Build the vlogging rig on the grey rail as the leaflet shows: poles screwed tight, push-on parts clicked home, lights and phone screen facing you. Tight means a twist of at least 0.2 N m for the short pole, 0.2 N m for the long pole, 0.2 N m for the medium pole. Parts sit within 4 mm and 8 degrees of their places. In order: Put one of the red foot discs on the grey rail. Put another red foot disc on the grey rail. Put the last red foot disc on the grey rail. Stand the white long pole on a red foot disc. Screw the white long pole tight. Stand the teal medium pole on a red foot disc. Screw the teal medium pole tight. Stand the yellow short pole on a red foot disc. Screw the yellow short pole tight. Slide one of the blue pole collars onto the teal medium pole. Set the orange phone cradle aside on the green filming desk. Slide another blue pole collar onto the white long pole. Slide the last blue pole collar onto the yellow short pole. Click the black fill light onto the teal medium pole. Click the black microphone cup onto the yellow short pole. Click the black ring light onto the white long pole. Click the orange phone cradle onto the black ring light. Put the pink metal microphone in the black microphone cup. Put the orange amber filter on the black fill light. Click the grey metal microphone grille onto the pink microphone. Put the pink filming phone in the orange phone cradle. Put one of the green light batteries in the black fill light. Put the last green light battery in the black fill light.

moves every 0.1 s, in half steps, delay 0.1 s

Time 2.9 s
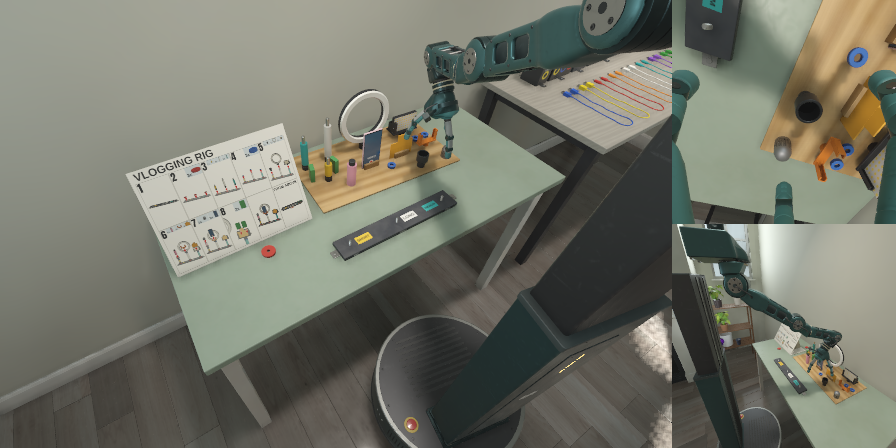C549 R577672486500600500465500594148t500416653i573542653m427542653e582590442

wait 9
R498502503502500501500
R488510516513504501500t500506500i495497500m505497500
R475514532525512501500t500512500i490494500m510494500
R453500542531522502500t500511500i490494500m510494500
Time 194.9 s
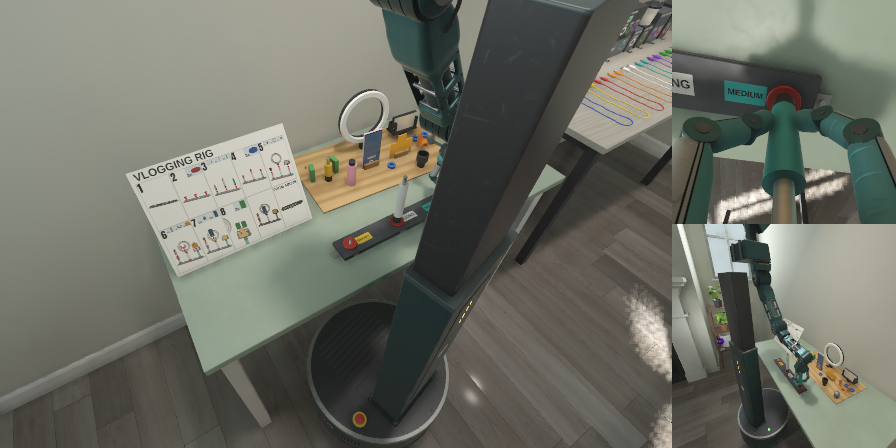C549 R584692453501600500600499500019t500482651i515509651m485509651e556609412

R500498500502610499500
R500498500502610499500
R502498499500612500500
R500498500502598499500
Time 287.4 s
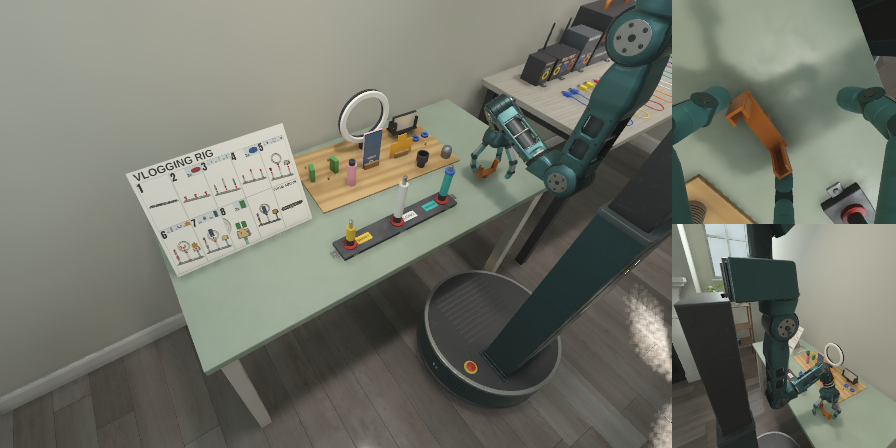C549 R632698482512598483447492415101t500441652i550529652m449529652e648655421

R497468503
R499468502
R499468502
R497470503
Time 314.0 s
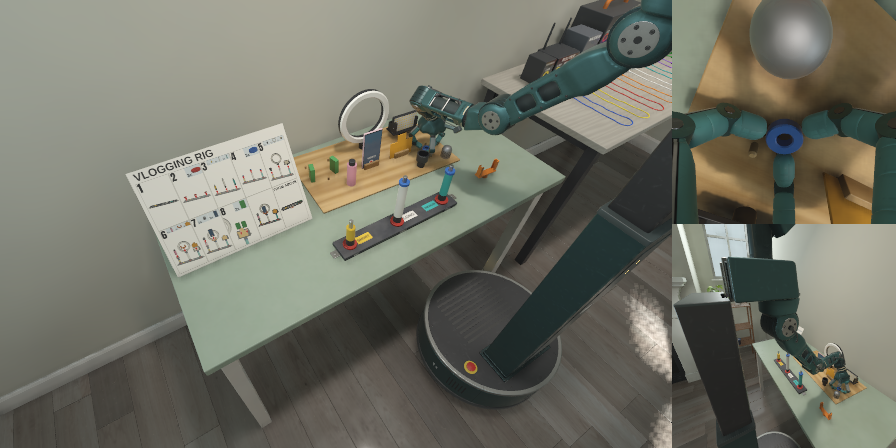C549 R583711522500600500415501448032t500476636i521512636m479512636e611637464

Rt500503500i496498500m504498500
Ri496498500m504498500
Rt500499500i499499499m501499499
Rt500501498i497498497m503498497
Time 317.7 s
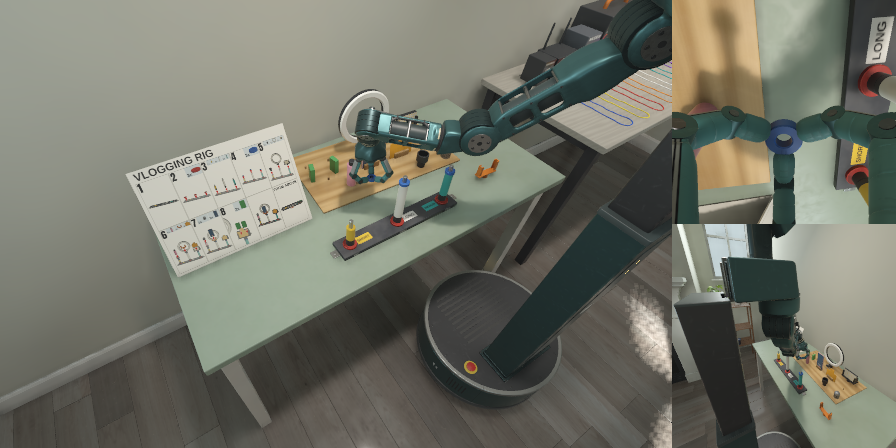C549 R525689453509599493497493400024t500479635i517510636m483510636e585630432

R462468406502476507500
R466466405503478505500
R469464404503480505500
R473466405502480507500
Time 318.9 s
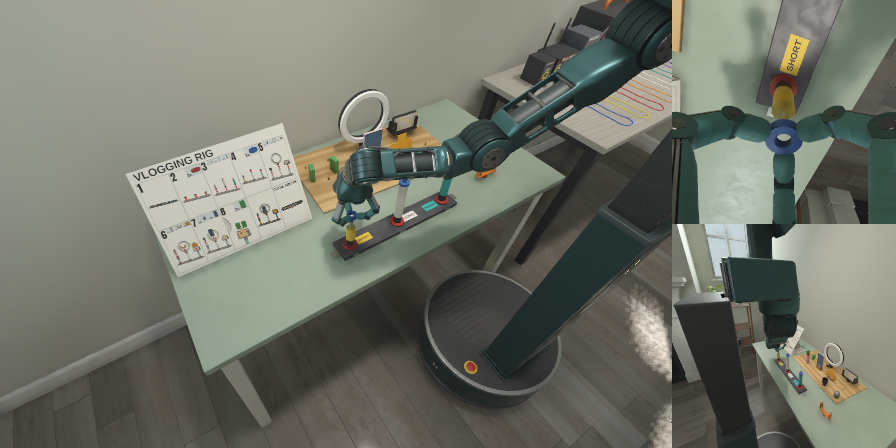C549 R510680408501600500533500406024t500479635i517510636m483510636e579621408

hold
R500506500500500503500
R498514499
R498514499
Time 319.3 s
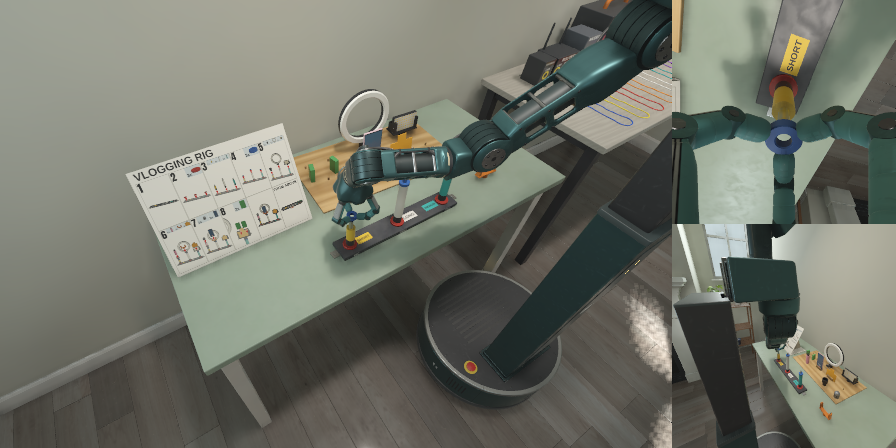C549 R510680408500600500533500406024t500479635i517510636m483510636e580622408

R498510499
R500508500
R500506500
R502506501
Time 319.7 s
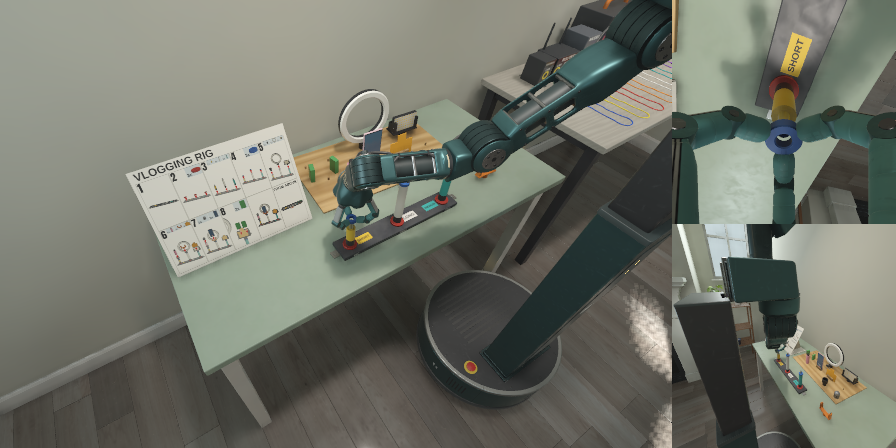C549 R510683408499600500533500406024t500479635i517510636m483510636e580622408

R502506501
R500504500
hold
hold
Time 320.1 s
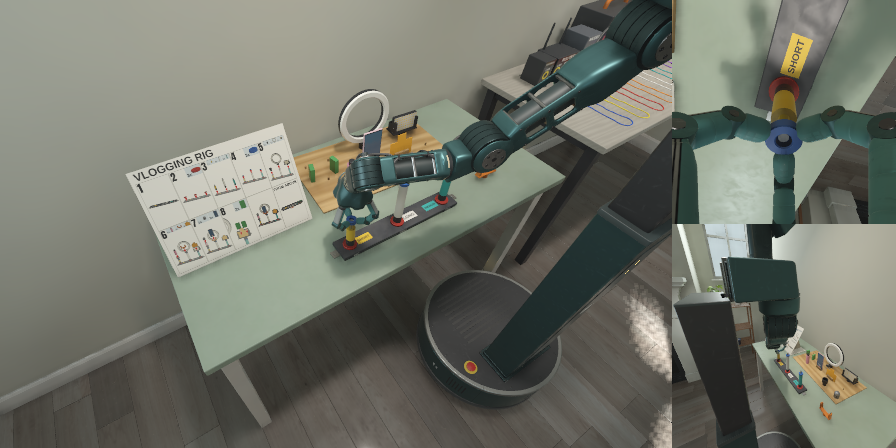C549 R510684408499600500533500406024t500479635i517510636m483510636e580622408

hold
R500512500
R500524500
R500526500
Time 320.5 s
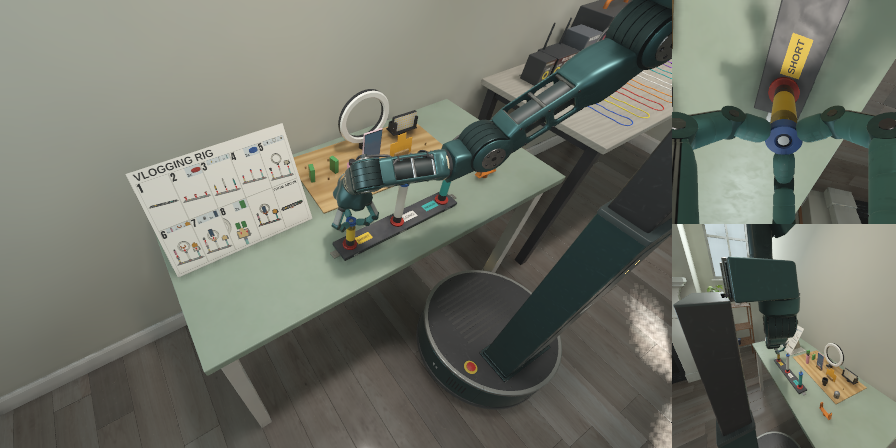C549 R510686408499600500533500406024t500479635i517510636m483510636e579621408

R500522500
R500512500
hold
R500500500
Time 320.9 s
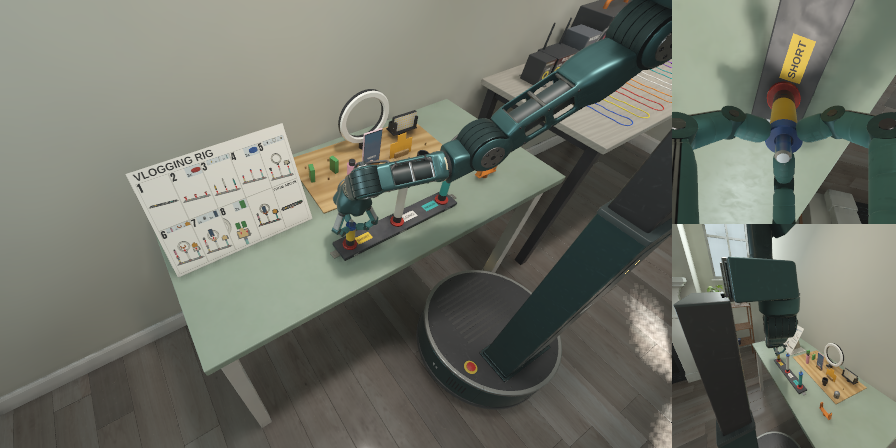C549 R510690408499600500533500406024t500479635i517510636m483510636e579620408

hold
Rt500505497i491494494m508495495
Rt500502499i497498498m503498498
Rt500499500i501500500m499500500
Rt500498500m499501500
Rt500498500i501501500m498501500
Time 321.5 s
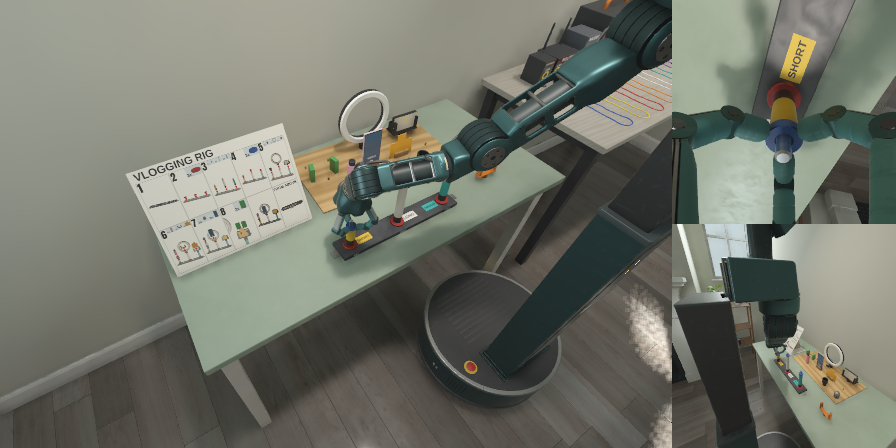C549 R510690408499600500533500406026t500478635i518511636m482510636e579620408

Rt500498500i502501500m498501500
Rt500495500i505503500m494503500
Ri505503500
Rt500497501
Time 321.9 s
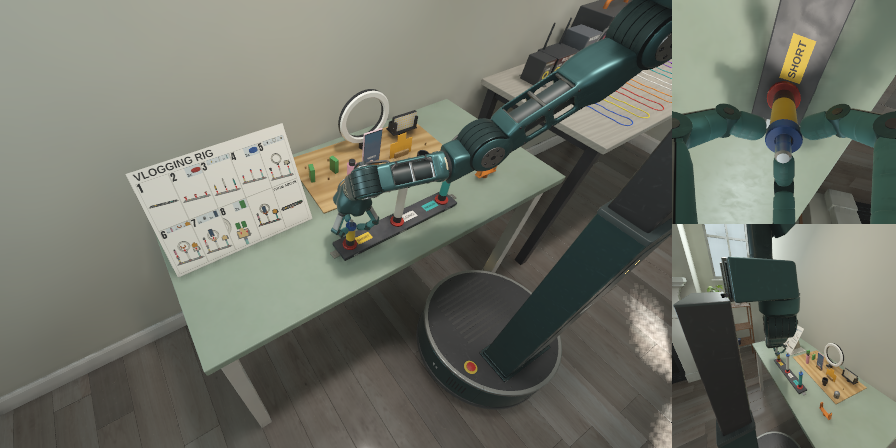C549 R510690408499600500533500406034t500474635i522512636m478512636e579620408

Rt500499501
R500496500
R500482500
R500466500
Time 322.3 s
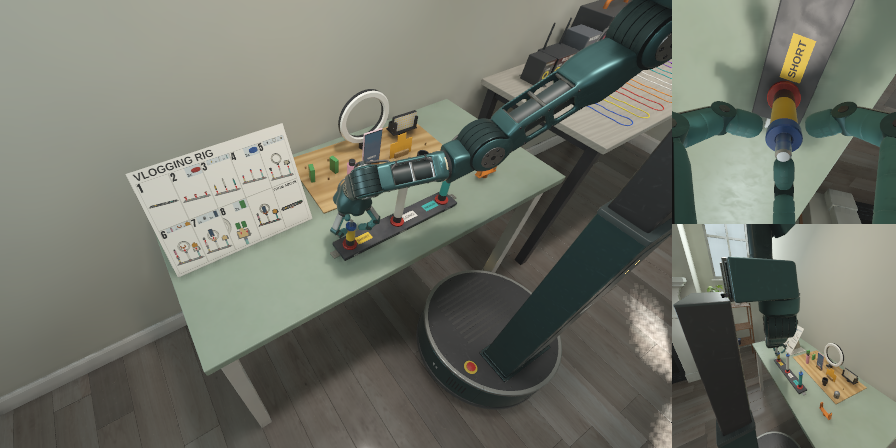C549 R510689408499600500533500406039t500472636i524514636m476514636e579620408

R502460501
R502464501
R500478500
hold
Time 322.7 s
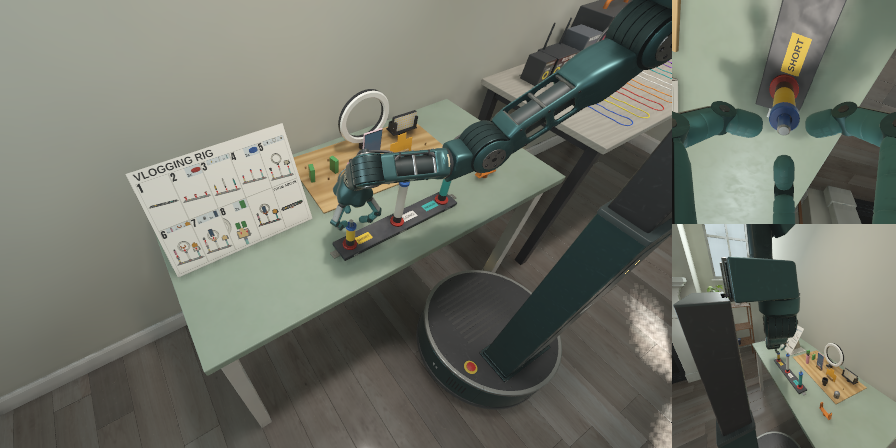C549 R510681408499600500533501406039t500472636i524514636m476514636e580622408

hold
hold
Rt500497503i502501503m498501503
Rt500486511i512507511m488507511
Rt500468516i530517517m470517517
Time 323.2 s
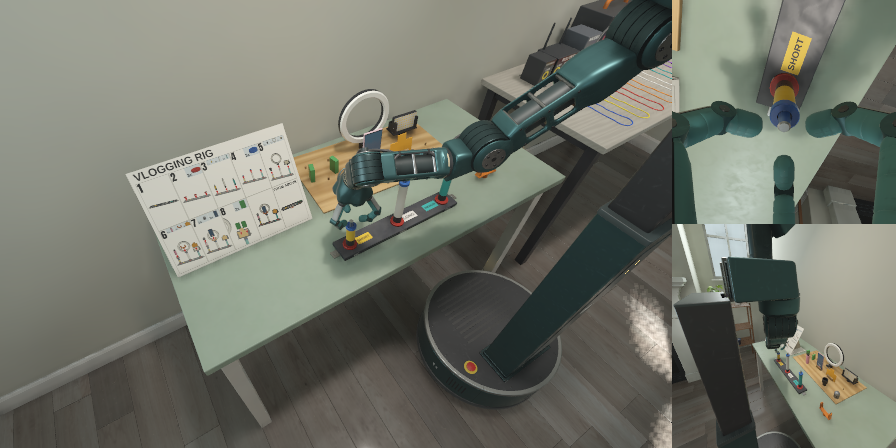C549 R509681408499600500533500406040t500471637i525514637m475514637e580621408

Rt500458513i539523513m461523513
Rt500462505i535520505m465520505
Rt500474499i522513499m478513499
Rt500487498
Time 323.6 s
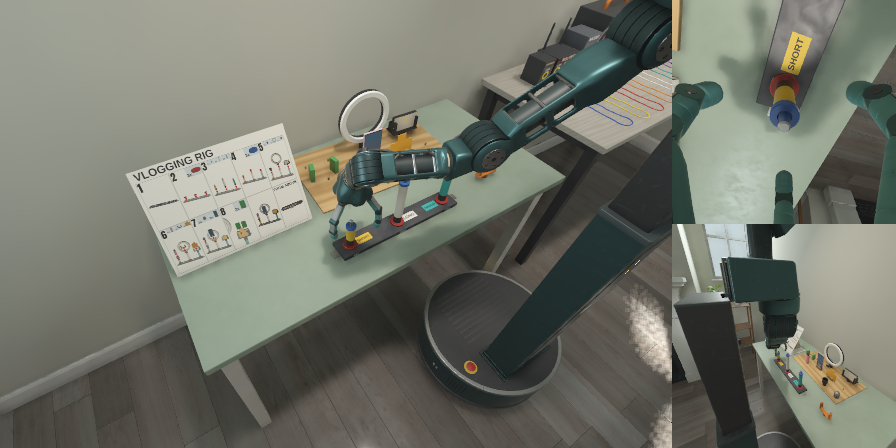C549 R509681408499600500533500406127t500429654i563536654m437536654e580621408

hold
hold
hold
R500478500t500504500i498499500m502499500
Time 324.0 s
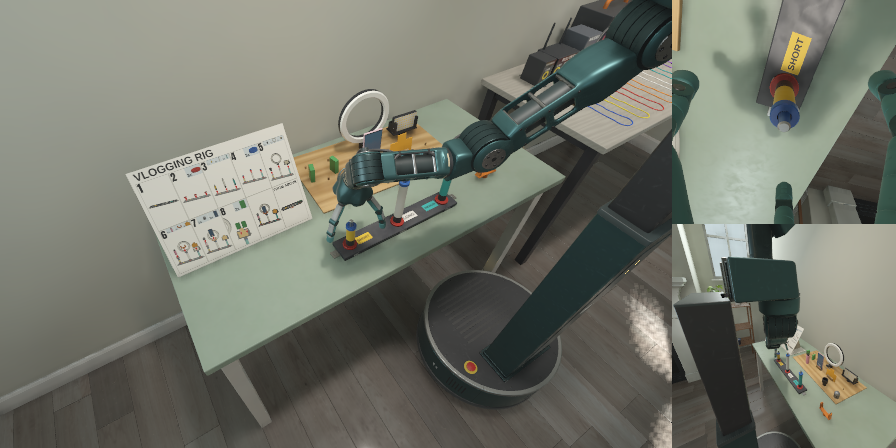C549 R509681408499600500533500406148t500416652i573542652m427542652e580621408

R500452500t500513500i493496500m507496500
R500432500t500513500i489494500m511494500
R502424501t500510500i490494500m510494500
R502434501t500506500i490494500m510494500
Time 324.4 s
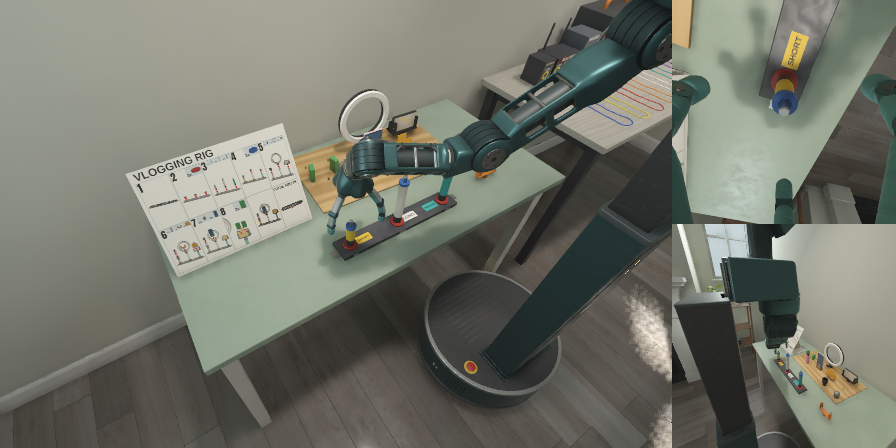C549 R509672408499600500533501406133t500427653i566538653m434538653e579621408

R500450500t500504500i490494500m510494500
R500472500t500504500i490494500m510494500
Rt500505500i490494500m510494500
Rt500507500i490494500m510494500
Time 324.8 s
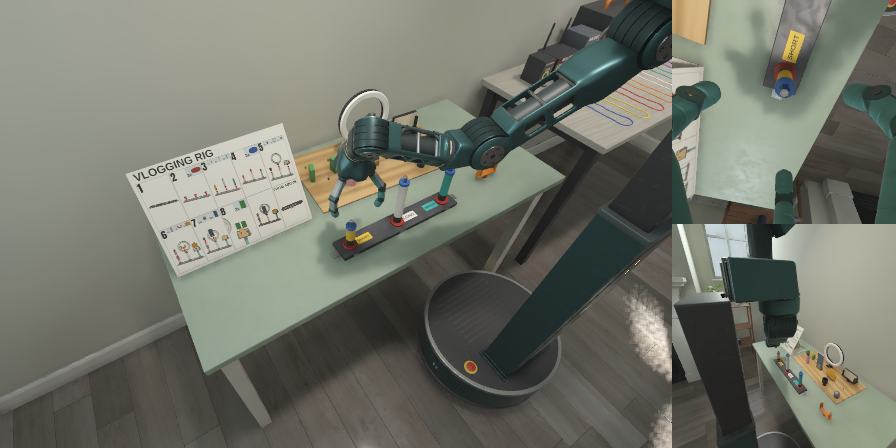C549 R510661408499600500533501406110t500434653i553531653m447531652e578619407

Rt500508500i490494500m510494500
Rt500509500i490494500m510494500
Rt500509500i490494500m510494500
Rt500509500i490494500m510494500
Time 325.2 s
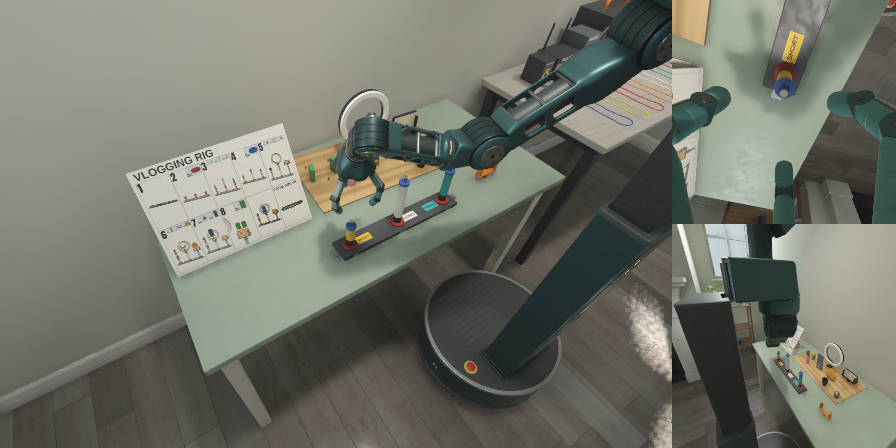C549 R510661408499600500533500406086t500443653i542524653m458524653e578619407

R500510500t500509500i489494500m510494500e500510500
R500528500t500512500i490494500m510494500e500528500
R500540500t500512500i495497500m505497500e500540500
R500540500t500512500i497498500m504498500e500542500
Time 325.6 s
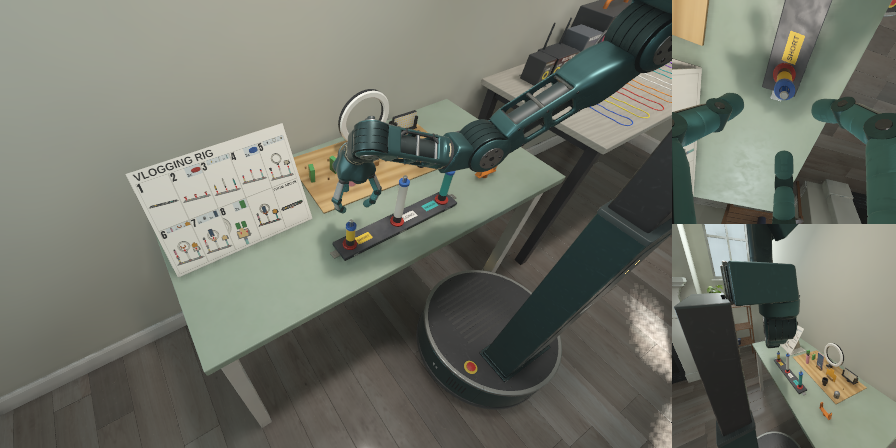C549 R510664408499600500533501406059t500455653i530517653m470517653e578622407

R500532500t500502500i498499500e500536500
R500518500t500504499i492496498m508495498e500520500
Rt500504500i499500500m501500500
hold
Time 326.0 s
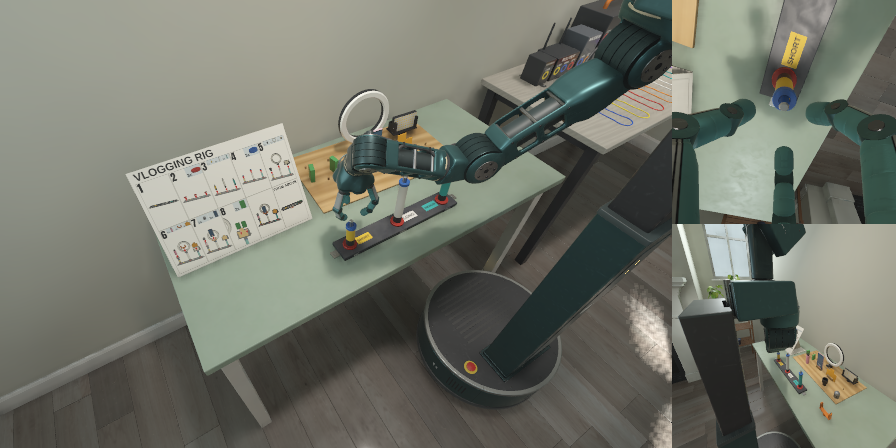C549 R510671408499600500533500406046t500464652i525515652m475515652e578629407

Rt500501500
Rt500502500
hold
R497500516497510503500
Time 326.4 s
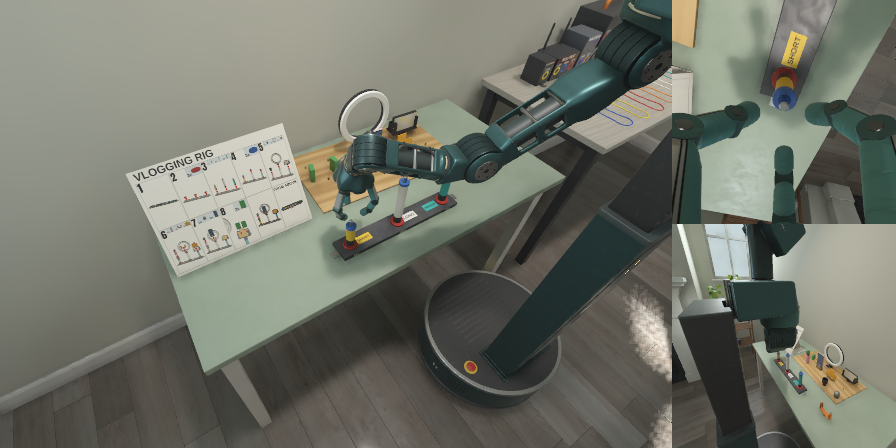C549 R510671408499600500533500406044t500468652i526515653m474515652e578629407

R492498540496526507500
R488498569492542512500
R484498592487556515500
R482498603484562518500
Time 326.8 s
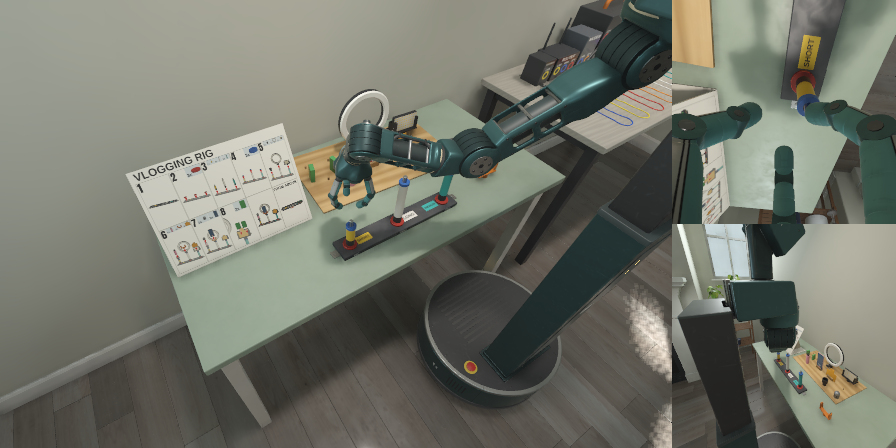C549 R507671418492600497510497401043t500470652i526515653m474515652e577629412

R482496606486564519500
R484494608487566521500
R485494606487566521500
R485494606487566521500
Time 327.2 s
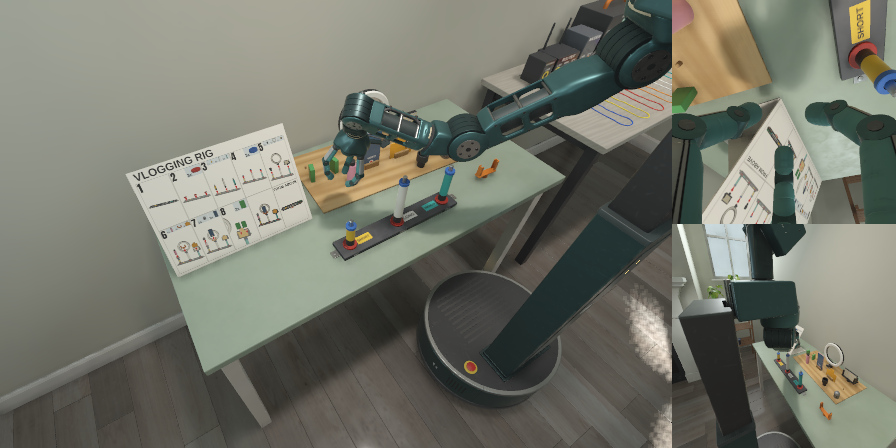C549 R503670442474596494463484409043t500470652i526515653m474515652e575629426

R485492606486566522500
R485488606488566524500
R486484604486566525500
R489478604486568525500
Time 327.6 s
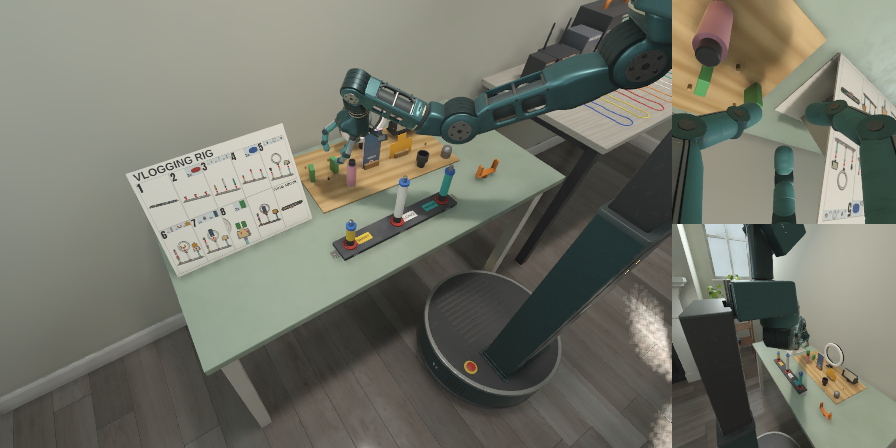C549 R499667465457590502428466439043t500470652i526515653m474515652e574625439

R495474604486568525500
R499466599485568527500
R501462599485568527500
R506456597485568527500
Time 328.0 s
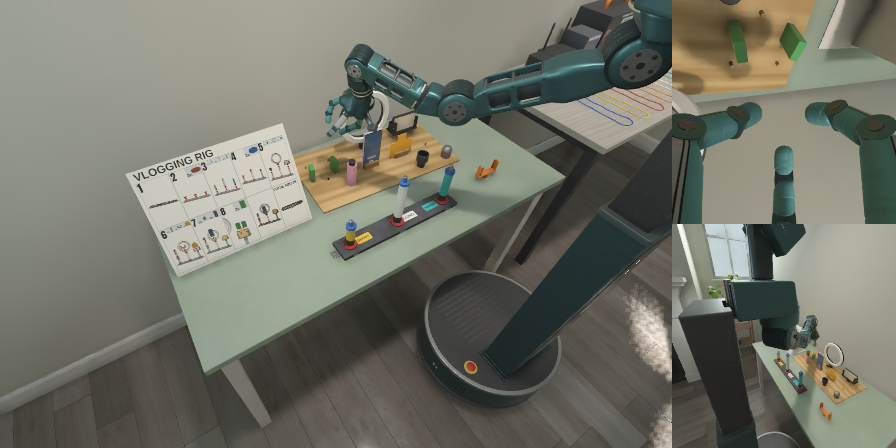C549 R498661488445581518417446487043t500470652i526515653m474515652e575621451

R512454593483566525500
R518450592483564525500
R525448590483564525500
R532450588482562524500
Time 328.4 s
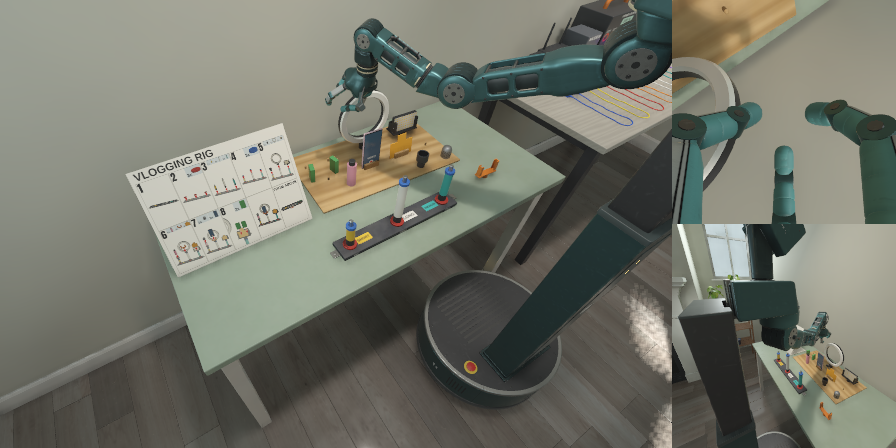C549 R501650510443574537434433533043t500470652i526515653m474515652e577615462

R542454586480562523500
R550466586480564520500
R558482582477566517500
R563496573474568517500
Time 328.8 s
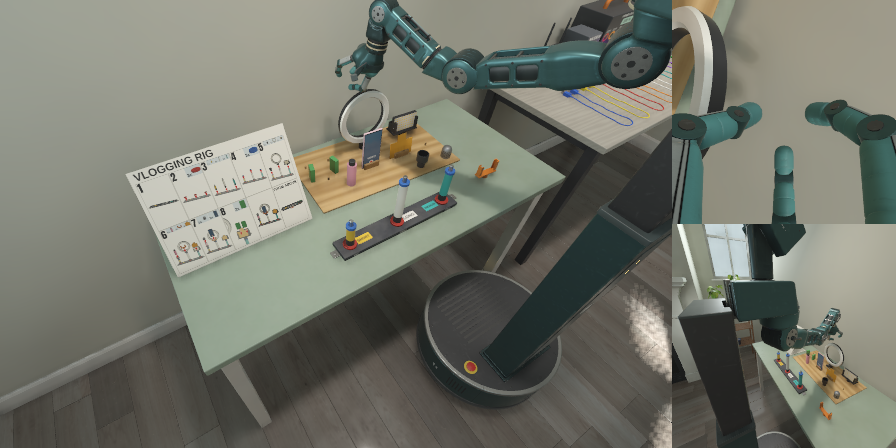C549 R511642529453572552470432567043t500470652i526515653m474515652e581611472

R567508563473568516500
R568518553473568513500
R567522545471570512500
R565528535470570514500
